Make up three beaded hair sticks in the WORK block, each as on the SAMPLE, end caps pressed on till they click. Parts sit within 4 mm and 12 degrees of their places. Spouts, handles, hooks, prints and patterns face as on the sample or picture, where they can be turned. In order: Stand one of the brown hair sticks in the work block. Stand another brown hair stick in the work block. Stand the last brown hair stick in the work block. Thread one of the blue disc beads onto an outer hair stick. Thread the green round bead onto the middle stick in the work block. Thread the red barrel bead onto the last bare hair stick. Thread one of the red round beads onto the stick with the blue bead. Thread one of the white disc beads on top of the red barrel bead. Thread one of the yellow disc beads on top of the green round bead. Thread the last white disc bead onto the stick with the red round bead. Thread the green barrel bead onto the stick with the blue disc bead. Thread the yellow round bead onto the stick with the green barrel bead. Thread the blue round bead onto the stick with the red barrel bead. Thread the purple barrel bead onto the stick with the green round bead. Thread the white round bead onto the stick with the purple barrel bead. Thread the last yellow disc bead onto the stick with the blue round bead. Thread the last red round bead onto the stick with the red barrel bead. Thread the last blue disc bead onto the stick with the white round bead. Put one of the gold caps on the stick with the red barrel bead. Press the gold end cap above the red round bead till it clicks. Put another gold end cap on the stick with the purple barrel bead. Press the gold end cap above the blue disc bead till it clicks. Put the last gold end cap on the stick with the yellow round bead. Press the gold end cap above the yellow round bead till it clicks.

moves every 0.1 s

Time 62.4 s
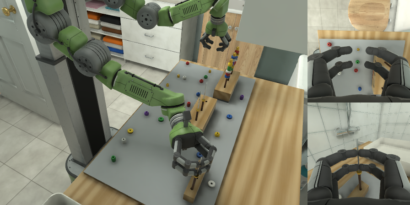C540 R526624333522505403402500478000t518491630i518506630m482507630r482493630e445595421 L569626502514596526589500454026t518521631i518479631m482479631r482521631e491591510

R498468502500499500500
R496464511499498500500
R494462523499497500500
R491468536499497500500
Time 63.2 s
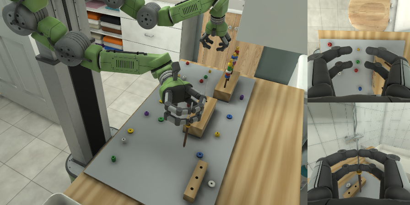C540 R521602355529505404404500471000t518491630i518506630m482507630r482493630e426591431 L569626502514596526589500454026t518521631i518479631m482479631r482521631e491591510

R489487549498497499500
R491488550499497499500
R494490551499497500500
R502493552499497500500e501495503
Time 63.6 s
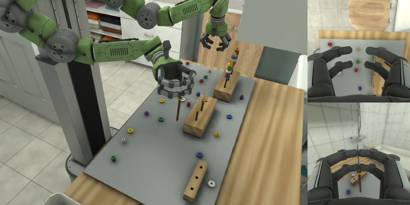C540 R517596380535503406406500465000t518491630i518506630m482507630r482493630e418589433 L569626502514596526589500454026t518521631i518479631m482479631r482521631e491591510

R509496551499497499500
R518500548499497499500
R525504545499497500500
R531506542499497500500
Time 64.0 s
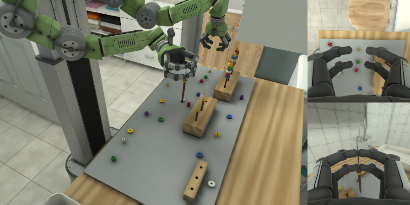C540 R523595398539502408408500461000t518491630i518506630m482507630r482493630e426589436 L568626502514596526589500454026t518521631i518479631m482479631r482521631e491591510

R534509538500496500500
R536512536500496499500
R535515534500496499500
R532522531500496500500
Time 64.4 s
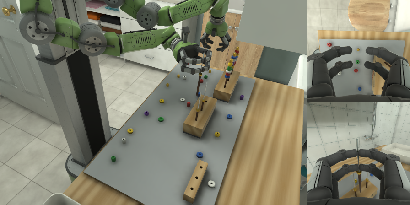C540 R538600415543500410410500457000t518491630i518506630m482507630r482493630e442589444 L569626502514596526589500454026t518521631i518479631m482479631r482521631e491591510

R527528526500496500500
R517527517500496500500
R508523508500497500500
R501514502
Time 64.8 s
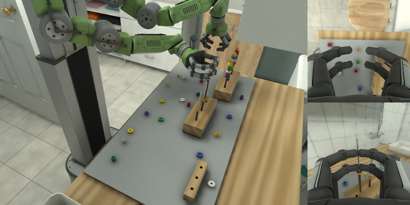C540 R549612425547499412412500453000t518491630i518506630m482507630r482493630e452589450 L569626502514596526589500454026t518521631i518479631m482479631r482521631e491591510

hold
hold
hold
hold
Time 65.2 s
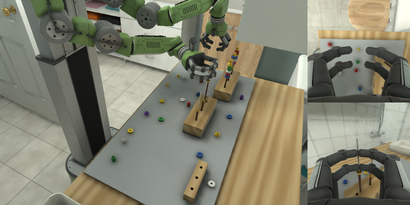C540 R548613425547500412412500453000t518491630i518506630m482507630r482493630e452589450 L569626502514596526589500454026t518521631i518479631m482479631r482521631e491591510

R501500500501499500500
R503501501
R503502501501500500500m500494497
R503502501
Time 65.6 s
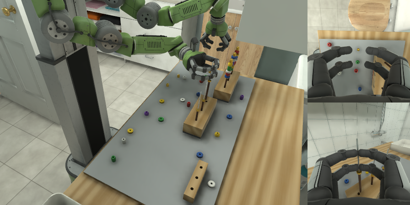C540 R550614425548501412412500452000t518491630i518506630m482507630r482493630e453589450 L569626502514596526589500454026t518521631i518479631m482479631r482521631e491591510

R503503500501500501500
R503503500
R500504500501500500500
R499504500
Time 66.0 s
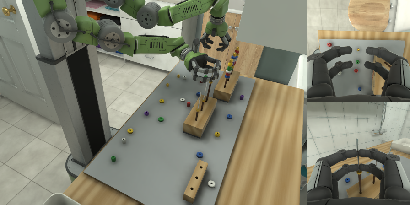C540 R551615425548502412412500452000t518491630i518506630m482507630r482493630e455589451 L569626502514596526589500454026t518521631i518479631m482479631r482521631e491591510

R499504500
R499505500
R498506499
R498505499
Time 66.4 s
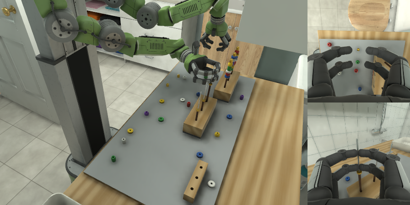C540 R552618426548502412412500452000t518491630i518506630m482507630r482493630e455589451 L569626502514596526589500454026t518521631i518479631m482479631r482521631e491591510

R498504500
R498505500
R498505499
R499505499
